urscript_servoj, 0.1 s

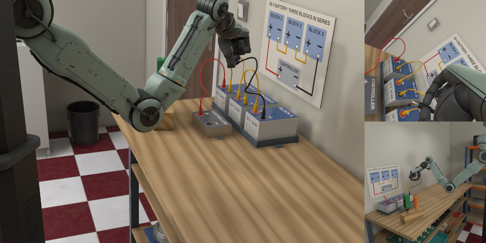R joints 40 39 108 15 -101 -30, 624 -371 1124, 14 -27 -95, 98 -7 16, 0, tips 23 43 128, 26 67 130, 8 54 75, -14 53 66. Torso joints 636. Base. Camera -733 -627 1530, 87 27 -40, 32 -95 4
servoj([0.6897, 0.6890, 1.8848, 0.2612, -1.7548, -0.5313])
rq_move(255)
set_thumb([0.023, 0.043, 0.128])
set_index([0.026, 0.067, 0.130])
set_middle([0.008, 0.054, 0.075])
set_ring([-0.014, 0.053, 0.066])
set_torso([0.636])
set_base([0.000, 0.000, 0.0000])

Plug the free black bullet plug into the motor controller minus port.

servoj([0.6668, 0.6177, 1.9223, 0.2965, -1.6687, -0.6601])
set_thumb([0.024, 0.051, 0.124])
set_index([0.027, 0.058, 0.125])
set_ring([-0.014, 0.052, 0.067])
